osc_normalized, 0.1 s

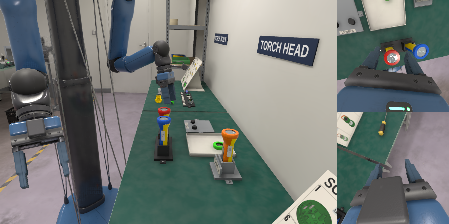R 529 -327 220, 65 -16 -74, -23 -97 0, 66. L 331 246 222, 26 3 -97, 43 -90 9, 68. Base. Camera 969 -407 511, -66 66 -36, 70 71 2

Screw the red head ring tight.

[0.000, 0.000, 0.000, 0.000, 0.000, 0.000, -0.41, 0.045, 0.047, 0.027, 0.016, -0.162, 0.085, -0.45, 0.000, 0.000, 0.000]
